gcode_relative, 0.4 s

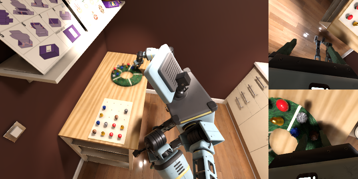R 214 -769 886, 7 -27 -96, -96 -28 1, 43. L 364 278 1104, 1 0 -100, 0 -100 0, 110. Base. Camera 499 458 1837, -14 -66 -73, -98 18 3

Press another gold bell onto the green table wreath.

T1 G91 G1 X14.2 Y20.0 Z48.4 A-0.1 B-0.5 C2.9 S58.4
